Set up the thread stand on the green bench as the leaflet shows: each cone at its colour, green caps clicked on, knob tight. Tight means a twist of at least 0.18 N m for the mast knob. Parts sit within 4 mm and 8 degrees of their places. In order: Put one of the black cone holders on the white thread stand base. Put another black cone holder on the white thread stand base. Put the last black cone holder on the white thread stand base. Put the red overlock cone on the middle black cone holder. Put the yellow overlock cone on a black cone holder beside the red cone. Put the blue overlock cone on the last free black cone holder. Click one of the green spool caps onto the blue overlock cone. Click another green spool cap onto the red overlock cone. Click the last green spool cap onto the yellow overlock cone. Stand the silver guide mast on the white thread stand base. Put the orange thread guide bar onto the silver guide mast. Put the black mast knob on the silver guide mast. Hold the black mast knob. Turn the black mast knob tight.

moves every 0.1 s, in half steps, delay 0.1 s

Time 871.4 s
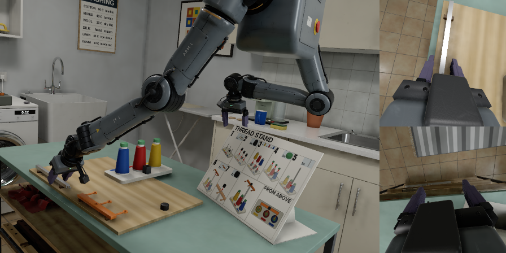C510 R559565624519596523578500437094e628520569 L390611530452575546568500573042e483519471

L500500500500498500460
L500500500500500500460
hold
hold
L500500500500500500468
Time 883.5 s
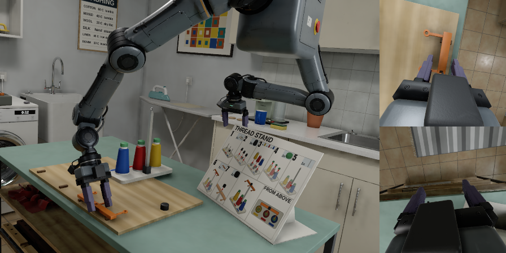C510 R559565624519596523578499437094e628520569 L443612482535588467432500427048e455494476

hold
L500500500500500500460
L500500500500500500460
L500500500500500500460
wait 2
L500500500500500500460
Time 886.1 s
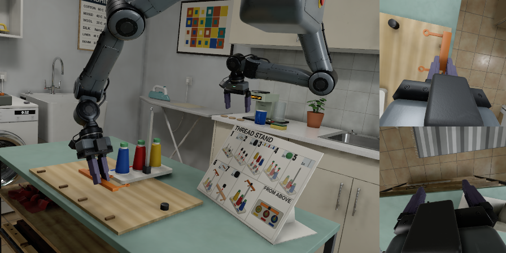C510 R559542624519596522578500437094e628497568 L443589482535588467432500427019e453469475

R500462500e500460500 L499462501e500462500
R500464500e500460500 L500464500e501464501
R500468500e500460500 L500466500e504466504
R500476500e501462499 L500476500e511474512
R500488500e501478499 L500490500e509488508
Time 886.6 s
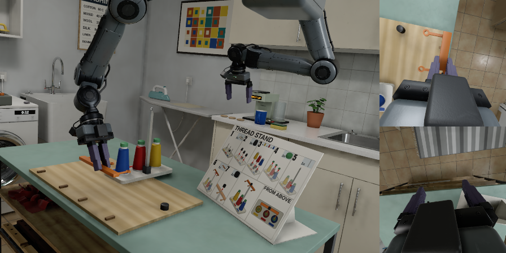C510 R559532624519596523578500437094e628489568 L443580482535588467432500427019e454461475

hold
hold
hold
hold
L501478501
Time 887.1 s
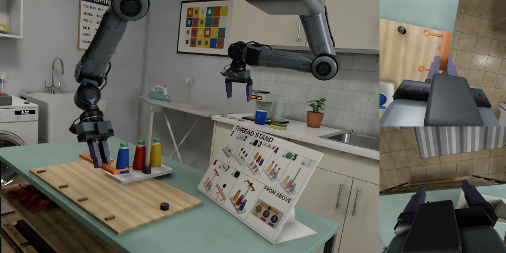C510 R559531624519596523578500437094e628486568 L443578482535588467432500427019e455459476

R500500500 L502454506500498500500
L502432520500488500500
L511418536500480500500
L514412546500474500500
L515414550500468497500e476444470
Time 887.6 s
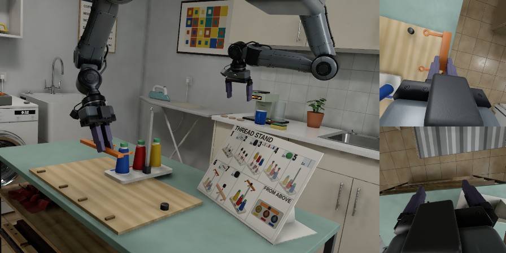C510 R559531624519596522578500437094e628486568 L444565487537588470438499422019e447449467

L517422552500464497500e477444483
L515428553499464499500e482450486
L517436555499464499500e488462487
L518444559501464499500e489464488
L518454562501466499500
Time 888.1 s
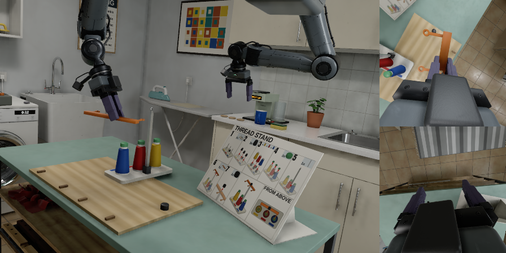C510 R559531624519596522578500437094e628486568 L449542503545588485470500405019e441433461

L517460565500466500500
L519470569500464500500
L517478570501464499500
L520486573501466499500
L518492575500466500500
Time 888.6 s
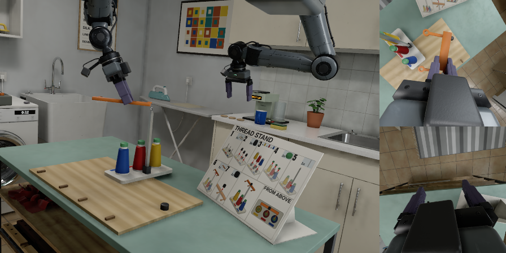C510 R559531624519596522578499437094e628486568 L454533521548588502503500400019e441434461

L518496575500466500500
L520498576500464500500
L520500576500464500500
L518500580503464500500
L518500580501466501500
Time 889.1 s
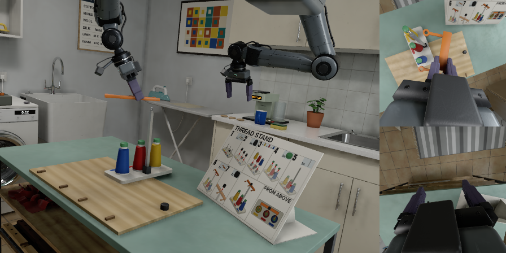C510 R559531624519596523578499437094e628486568 L459533543545588517536499407019e443440466

L520500586500466500500
L521500593500464500500e513518545
L523500595500466500500e516516548
L522504591501470501500e518518553
L519510579501476501500
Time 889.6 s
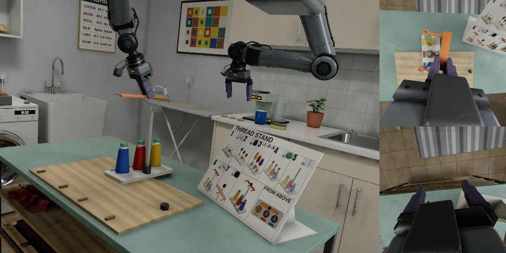C510 R559531624519596523578499437094e628486568 L465533565538588529562499421019e447445476

L513520550500482500500
L504528523500490500500
L500518506501496501500
hold
L500500500
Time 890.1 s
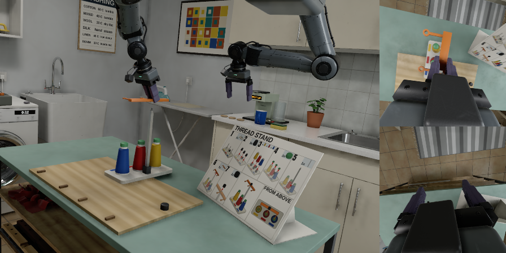C510 R559531624519596523578499437094e628486568 L468538577533588535573500431019e451449484

hold
L501502499
L508510491
L514518485
L514522485
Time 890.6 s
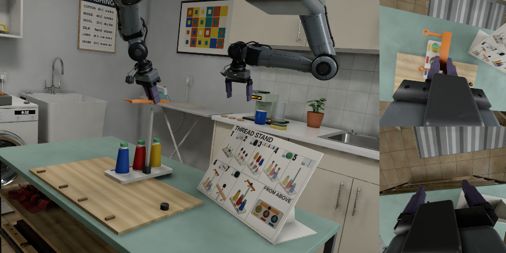C510 R559531624519596522578499437094e628486568 L469540575533588535573500431019e451451483

L509522489
L507520493
L503518497
L499514501
L499510501
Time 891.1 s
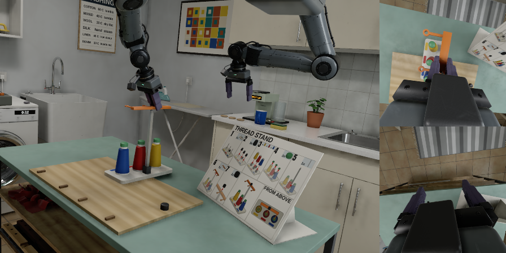C510 R559531624519596522578499437094e628486568 L471545574533588535573500431019e452453482

L500510500
L501510499
L500510500
L500508500
L500506500
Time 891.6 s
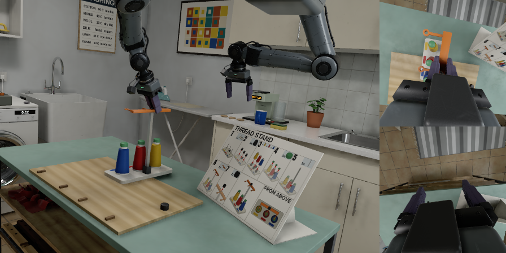C510 R559531624519596522578499437094e628486568 L471548574533588535573500431019e453454483

L500502500
hold
hold
L500502500500500500525
hold
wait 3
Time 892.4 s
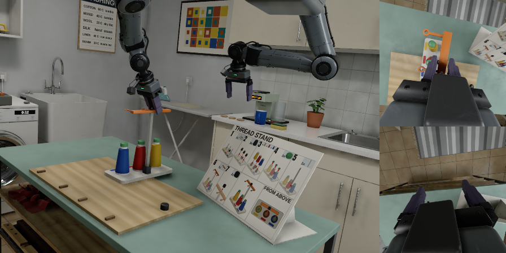C510 R559531624519596522578499437094e628486568 L471548574533588535573500431037e454454483

hold
L499488496
L496466490
L502456469497496500500
L514458437496492501500
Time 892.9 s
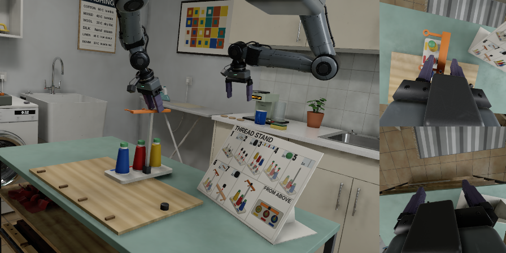C510 R559531624519596522578500437094e628486568 L470543572533588535573500431044e451452478

L524468412491488502500
L527478404490484504500
L530486401490482504500e492490413
L532494397487480503500e496488418
L532500397487480503500
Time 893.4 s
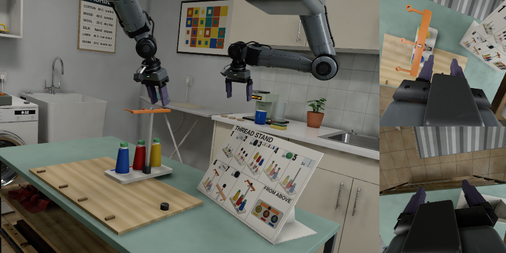C510 R559531624519596522578499437094e628486568 L477536547525592531582497443044e448450454

L532508397487480503500
L528528402486478505510
L525552414484476506500
L520572432484476503500
L514588447484476503500
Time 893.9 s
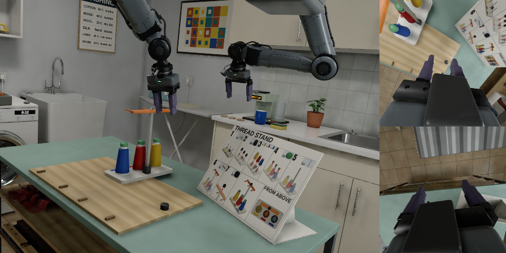C510 R559531624519596522578499437094e628486568 L485544521514596523593495462054e452453438

L511598458484476506500e522540507
L509602465485476508500e523540514
L506602465487478506500e527544516
L508600464486478505500e530544516
L509600465488480505500e533546519
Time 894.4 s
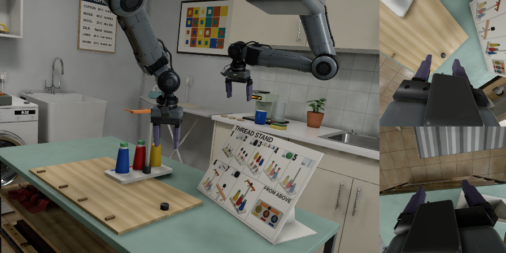C510 R559531624519596523578499437094e628486568 L487572510506599511599496485054e460465442

L509598465488482505500e534544520
L509596465490482504500e537542523
L507590469493486504500e537540523
L507576475493490504500e533534522
L507552481496494501500e525524516
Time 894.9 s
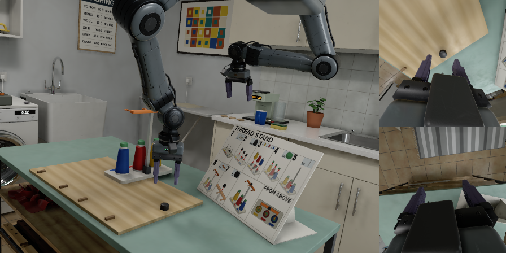C510 R559531624519596523578500437094e628486568 L489596501501600502600499500054e468474447

L502530490499496501500
L500512494
hold
hold
hold
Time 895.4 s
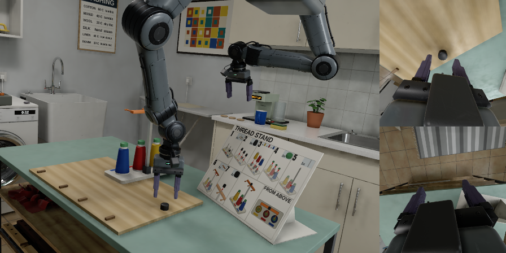C510 R559531624519596522578499437094e628486568 L490604499500600500600500504054e472478449

L499522501
L499544501
L503546500
L501534501
L499518501
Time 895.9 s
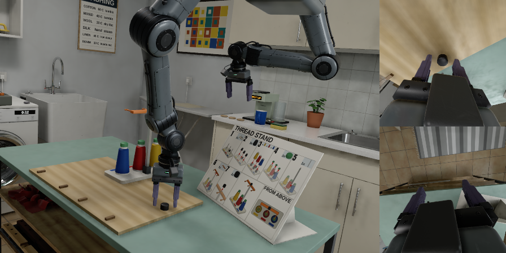C510 R559531624519596523578499437094e628486568 L490612499500600500600500504054e476481453

hold
L499500499
L499500499500500500460
L500500500500500500460
L500500500500500500460
hold
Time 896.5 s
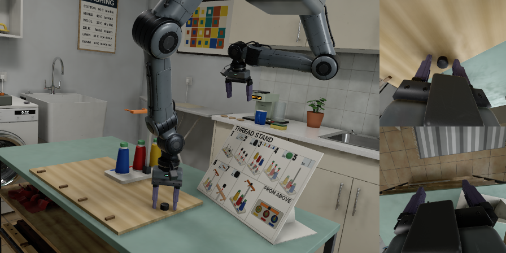C510 R559531624519596523578500437094e628486568 L490614499500600500600500504054e477483455

hold
L500500500500500500460
hold
hold
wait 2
L499476501500502500500
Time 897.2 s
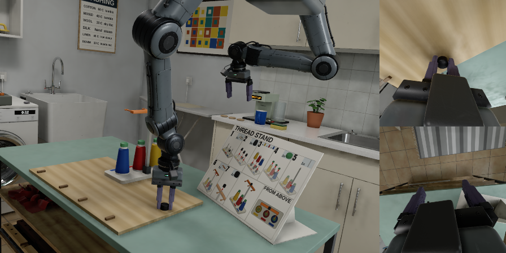C510 R559531624519596522578500437094e628486568 L490614499500600500600500504027e477483455

L498450504500504500500
L494426511500514500500e455464476
L496412520500526500500e449458484
L493408525500534500500e452458492
L493412525499536499500
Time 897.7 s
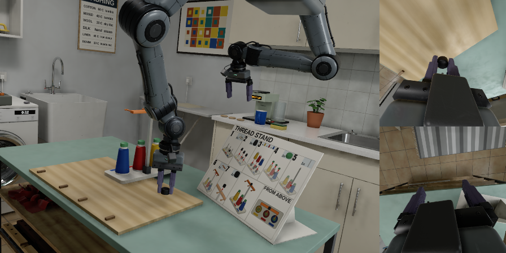C510 R559531624519596522578500437094e628486568 L489596502500600501599500489027e466473449

L493420522499536499500
L493426522500538500500
L495428521499538501500
L495432521499536501500
L492436521500536500500e472466520
